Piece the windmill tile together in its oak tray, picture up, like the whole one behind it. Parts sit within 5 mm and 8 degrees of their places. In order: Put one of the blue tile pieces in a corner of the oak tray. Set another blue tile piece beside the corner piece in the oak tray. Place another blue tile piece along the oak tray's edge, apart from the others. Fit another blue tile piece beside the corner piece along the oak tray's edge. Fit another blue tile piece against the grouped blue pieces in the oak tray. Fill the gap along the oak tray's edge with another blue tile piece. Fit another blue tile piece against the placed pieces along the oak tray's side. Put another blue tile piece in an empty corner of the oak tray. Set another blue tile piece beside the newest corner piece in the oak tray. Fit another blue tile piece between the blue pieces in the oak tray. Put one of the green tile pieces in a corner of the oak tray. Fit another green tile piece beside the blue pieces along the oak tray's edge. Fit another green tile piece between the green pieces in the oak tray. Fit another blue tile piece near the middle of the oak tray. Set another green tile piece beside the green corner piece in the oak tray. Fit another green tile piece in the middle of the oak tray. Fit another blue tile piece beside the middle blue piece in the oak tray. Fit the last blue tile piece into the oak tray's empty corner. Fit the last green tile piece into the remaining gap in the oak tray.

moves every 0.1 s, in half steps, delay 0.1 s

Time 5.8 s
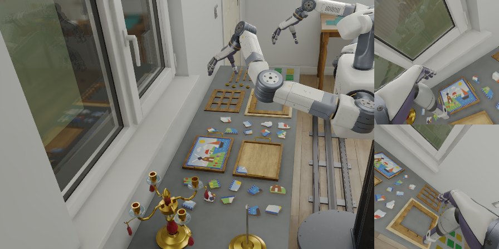C532 R617676718500600500403500525096t515488623i521606624m504606625r487607622l472604602e716647690 L526675637500600500597500475096t515512623i521394624m504394625r487393622l472396602e561657553

hold
hold
hold
hold
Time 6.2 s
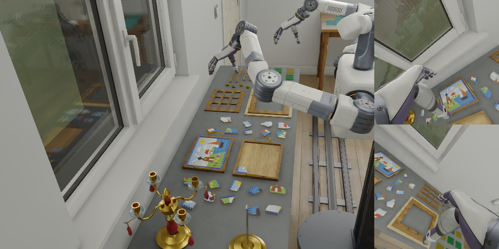C532 R618676718500600500403500526096t515488623i521606624m504606625r487607622l472604602e718647688 L527675638500600500597500474096t515512623i521394624m504394625r487393622l472396602e561657554

hold
hold
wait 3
R497504500
R490512500500498497500
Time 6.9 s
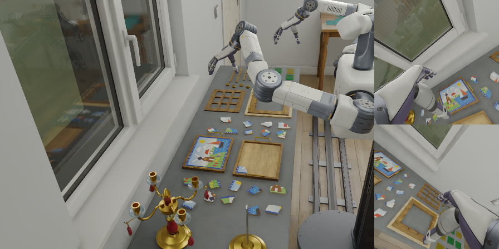C532 R618676718500600500403500526096t515488623i521606624m504606625r487607622l472604602e718647689 L527675638500600500597500474096t515512623i521394624m504394625r487393622l472396602e561657554

R480524501500496497500e482512520
R467536501499494496500e474522532
R457550499501490494500e465528539
R447562495502488493500e454532545
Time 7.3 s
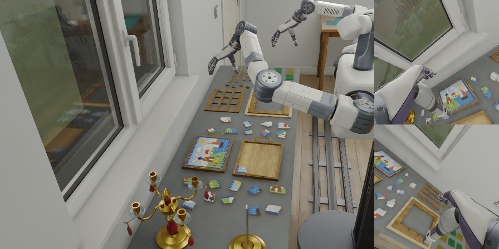C532 R615681718502600500403502524096t515488623i521606624m504606625r487607622l472604602e714649692 L527675638500600500597500474096t515512623i521394624m504394625r487393622l472396602e561657554

R437572490502486493500e445544550
R432580484502486493500e438552551
R426590476502484493500e430558550
R422596466501482494500e423562545
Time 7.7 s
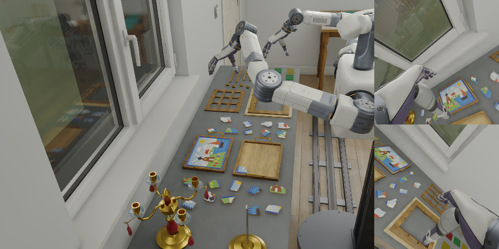C532 R602695716507600501401507514096t515488623i521606624m504606625r487607622l472604602e703658702 L527675638500600500597500474096t515512623i521394624m504394625r487393622l472396602e561657554

R418600454500480497500e419574541
R417600444502480499500
R420596431500482500500
R422594422500482503500
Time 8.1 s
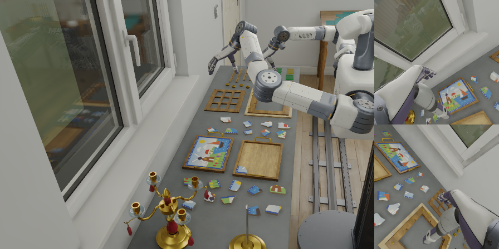C532 R586716707510599503401510501096t515488623i521606624m504606625r487607622l472604602e686673711 L527675638500600500597500474096t515512623i521394624m504394625r487393622l472396602e561657554

R427588415500482503500
R433582410499482506500
R441572409498484507500e433584488
R449562413498486507500e441580482
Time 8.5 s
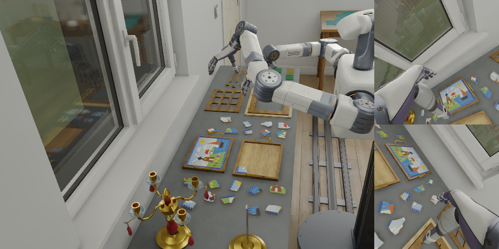C532 R570735690508600504401508487096t515488623i521606624m504606625r487607622l472604602e669691712 L527675638500600500597500474096t515512623i521394624m504394625r487393622l472396602e561657554

R457552416495488507500e448572478
R463542424495490507500e458560478
R471532433495492507500e467550478
R478524448497494505500e475538482
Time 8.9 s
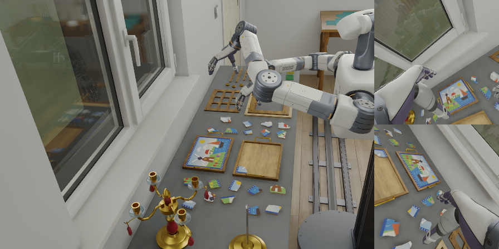C532 R560746672503600501402504478096t515488623i521606624m504606625r487607622l472604602e658706708 L527675638500600500597500474096t515512623i521394624m504394625r487393622l472396602e561657554

R485516463498496504500e481528487
R492508478
hold
hold
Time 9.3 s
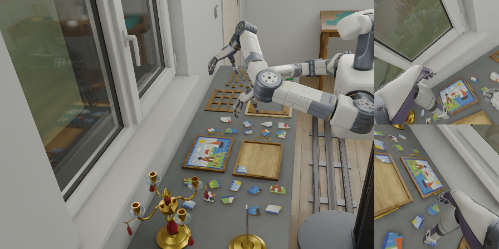C532 R557750663500600500403500475096t515488623i521606624m504606625r487607622l472604602e654713705 L527675638500600500597500474096t515512623i521394624m504394625r487393622l472396602e561657554

hold
R500500500 Lm500501500
Li498500500m500515500r500508501l500501501
Li496500500m500547485r500538496l502520507
Li495500500m501555465r502563471l505552498
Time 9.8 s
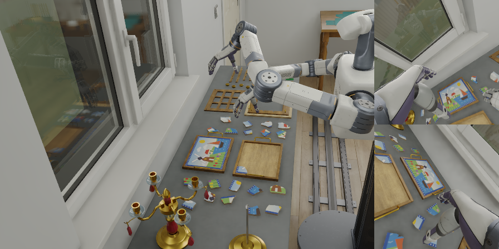C532 R557750663500600500403500475096t515488623i521606624m504606625r487607622l472604602e654713705 L527675638500600500597500474096t515512623i521394624m504398625r488395622l472396602e561657554

Lm502542453r502553450l507562471
Li498500500m502517464r502526452l505541452
Lr501505473l502513464
Ll500500483
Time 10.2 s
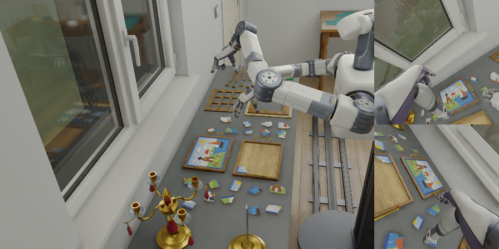C532 R557750663500600500403500475096t515488623i521606624m504606625r487607622l472604602e654713705 L527675638500600500597500474072t515512623i516396624m506455580r489460576l479462578e561657554

hold
Rm500499500 Lr500500498l500499497
Ri498500500m500485500r500492501l500499501 Ll501500498
Ri496500500m500453485r500462496l502480507
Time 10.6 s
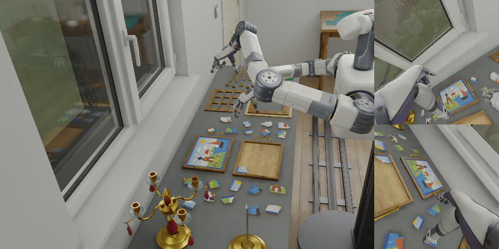C532 R557750663500600500403500475096t515488623i521606624m504606625r487607622l472604602e654713705 L527675638500600500597500474072t515512623i515394624m506456574r490460567l478461561e561657554

Ri495500500m501445465r502437471l505448498
Rm502458453r502447450l507438471
Ri498500500m502482464r502474452l505459452
Rm501495483r501495473l502486462
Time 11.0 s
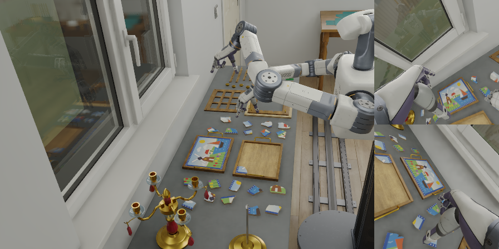C532 R557750663500600500403500475074t515488623i516605624m505548592r489544594l477552600e654713705 L527675638500600500597500474072t515512623i515394624m506456574r490460566l479461560e561657554

Rm501499495l500500482
Rr500501497
R500510500t500511501i500489501m500500499r500501498 L502510493t500489501i500511501
R500530500 L506526479t500488501e486500467
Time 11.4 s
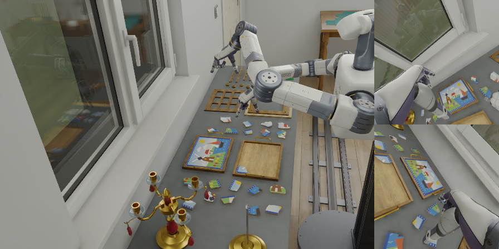C532 R557750663500600500403500475072t515488623i515605624m506544575r490540567l478538561e654713705 L527675638500600500597500474072t515512623i515394624m506456574r490460566l479461560e561657554

R500546500501500502500t500513501i500487500 L511540463500502500500t500487501i500513500e477506447
R500552500t500510496i499487489 L514542447500504500500t500490496i499510495e472518435
R500556500t500511490i500493494 L517544436t500494497i500507494
R499564498t500506493i500496492 L519544435500504500500t500495493i500504494
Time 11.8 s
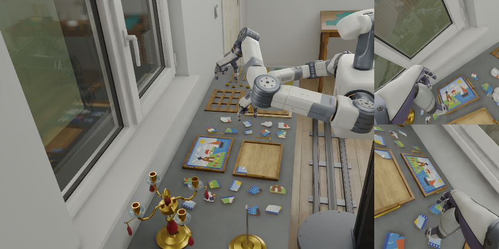C532 R557758664500600500403500475048t515503624i515588623m506543574r490541566l478538560e655715704 L529682631500600500596500473048t515497624i515411624m506456574r490460566l479461560e557659544

R500564500t500502494i500499496 L519544435499508498500t500494501i500505501m500500499l500500499
R500558500t500502499i500498499l501501499 L519544435499510498500t500501500i500500499m500501500l500499500
R500544500t500506498i500495500m500500498r500500498l501501498 L519544435499512498500t500499498i500500499
R500532500t500501497i500500499m500501500r500499500l500501500 L519544435500514500500t499501495i500498497
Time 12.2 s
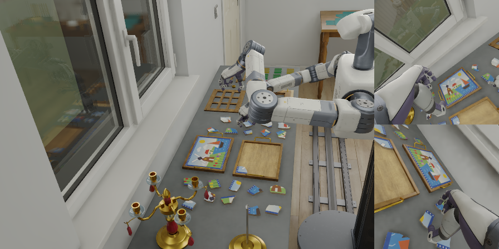C532 R557771663500600500403500475039t515510616i515583615m506543574r490541566l479539560e656719702 L533692617500600500595500468039t515491621i515417620m506456574r490460566l479461559e552666529

R500520500m500500501r500500501 L519544435500516500500e498530422
R500510500m500500501r500500501l500500501 L519546435499520498500t500500499e502530418
R500504500 L519544435499524498500
Re502502499 L519546435499528498500e512548415
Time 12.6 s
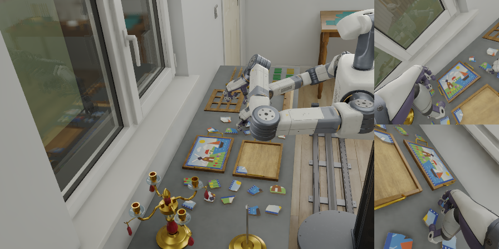C532 R557776663500600500403500475037t515511613i515583614m506544574r490540566l478540560e656722701 L537701604499600500590500457041t515492617i515415617m506457574r490460566l479460560e551673512

R500500500 L519544435502530499500
L519546435502534499500
L519546435500540500500
L519548435499544498500
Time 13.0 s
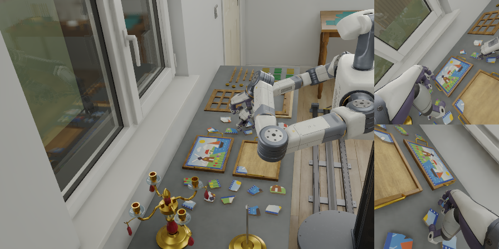C532 R557776663500600500403500475038t515511613i515583614m506544574r490540566l479539560e656722700 L541710590500600500579500438040t515491617i515415617m506457574r490460566l479460560e555683493

L517546436500548500500
L517546436500554500500
L519548435500560500500
L519550435499564498500
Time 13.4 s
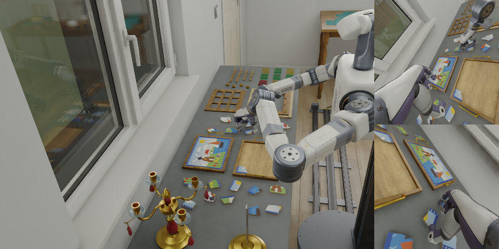C532 R557776663500600500403500475038t515511613i515583614m506544574r490540566l479539560e656722700 L546720576500600500552500415040t515491617i515415617m506457574r490460566l479460560e565688474

L519550435499568498500
L517548436500572500500
L516550435500578500500
L518550434500582500500
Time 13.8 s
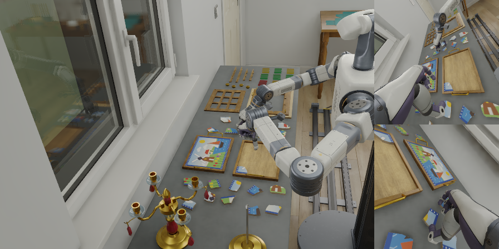C532 R557776663500600500403500475038t515511613i515583614m506544574r490540566l479539560e656722700 L550731563500600500507500400040t515491617i515415617m506457574r490460566l479460560e575691462

L519550435500586500500e507510496
L519552435500590500500
L519552438500594500500
L520552437498598501500
